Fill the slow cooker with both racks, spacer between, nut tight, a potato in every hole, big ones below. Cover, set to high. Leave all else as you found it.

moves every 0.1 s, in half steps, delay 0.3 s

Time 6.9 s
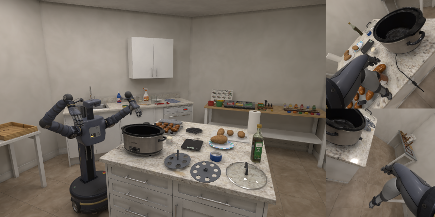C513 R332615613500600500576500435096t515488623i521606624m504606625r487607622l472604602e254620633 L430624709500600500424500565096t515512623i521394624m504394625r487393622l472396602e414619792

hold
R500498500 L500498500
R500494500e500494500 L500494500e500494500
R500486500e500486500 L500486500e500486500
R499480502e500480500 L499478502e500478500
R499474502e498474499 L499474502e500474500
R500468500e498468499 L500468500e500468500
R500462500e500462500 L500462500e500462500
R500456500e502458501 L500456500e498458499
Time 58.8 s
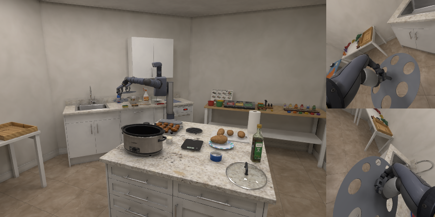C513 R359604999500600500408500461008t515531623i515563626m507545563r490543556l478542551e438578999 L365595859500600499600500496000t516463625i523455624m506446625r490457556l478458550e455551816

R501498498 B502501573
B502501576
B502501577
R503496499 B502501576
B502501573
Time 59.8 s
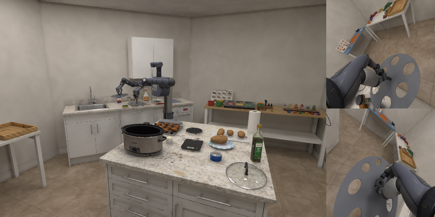C513 R347604925500600500440500420008t515531623i515563626m507545563r490543556l478542551e381578999 L426596800500600500588500547000t516463625i523455624m506446625r490457556l478458550e526551810

Lm498522486 B500501525
Rt505530487 B500501514
R499498506 L495496504
L496496502
hold
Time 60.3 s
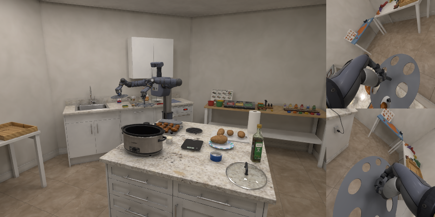C513 R351604903500600500452500412008t515531623i515563626m507545563r490543556l478542551e370578999 L447596792500600500580500559000t516463624i523455624m506446625r490457556l478458550e546551815

hold
hold
hold
hold
hold
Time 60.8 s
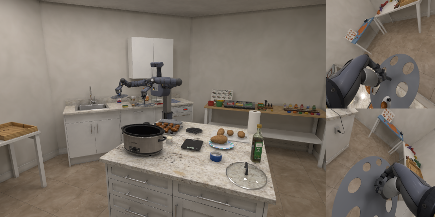C513 R351604904500600500453500412009t516530623i515563626m507545563r490543556l478542551e369578999 L447595792500600500580500559000t516462624i523455624m506446625r490457556l478458550e547551816

hold
Le501510498 B500500500
Le496522495
Le499530495
Le499536495
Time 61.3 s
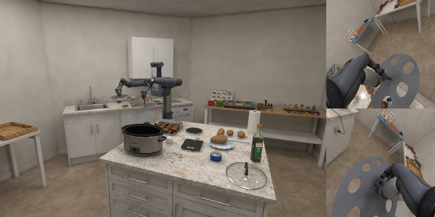C513 R351604904500600500453500412009t516530623i515563626m507545563r490543556l478542551e369578999 L447595792500600500580500560000t516462624i523455624m506446625r490457556l478458550e547551816

Le496532495
Le496534495
Lt502469486e491534495
Le491532495
Re500502500 Le492534498
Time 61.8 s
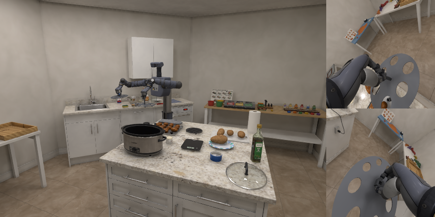C513 R351604904500600500453500412009t516530623i515563626m507545563r490543556l478542551e369578999 L447596792500600500580500560000t516462624i523455624m506446625r490457556l478458550e546559814

Le489536498
Le489536498
Le485536498
Le482538499
Le481544501
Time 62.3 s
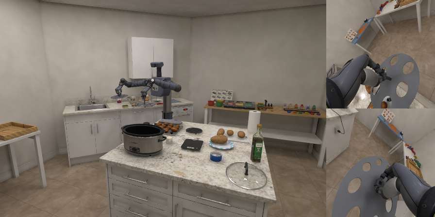C513 R351604904500600500453500412009t516530623i515563626m507545563r490543556l478542551e369578999 L447596792500600500580500560000t516462625i523455624m506446626r490457556l478458550e544569813

Le478542501
Le477546503
Le472550505
Le466552506
Le463554508
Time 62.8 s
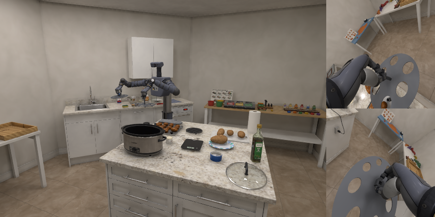C513 R351604904500600500453500412009t516530623i515563626m507545563r490543556l478542551e369578999 L447596792500600500580500560000t516462625i523455624m506446626r490457556l478458550e540580814

Lt501470485e459552511
Le469536510
hold
hold
Rt503530488
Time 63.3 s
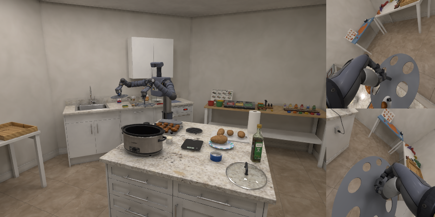C513 R351604904500600500453500412009t516530623i515563626m507545563r490543556l478542551e369578999 L447596792500600500580500559000t516462624i523455624m506446626r490457556l478458550e531594816

hold
L503498502
L518500501
L538504501
L567512504
L590516504500498500500
